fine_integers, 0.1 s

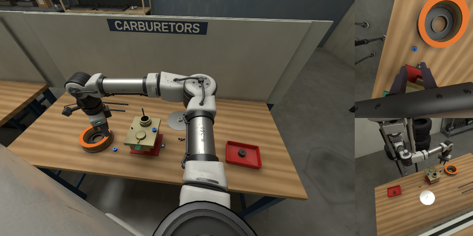R 454 468 156, 0 0 -100, 59 81 0, 30. Base. Head 26 47. Camera 242 35 639, 61 30 -73, 44 -90 0
45371,46781,15598,-9712,-29835,0,2959,0,0,0,4501,8194

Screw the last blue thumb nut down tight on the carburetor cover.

44801,47716,10998,-2752,-31258,-178,2959,3,-12,0,4526,8191
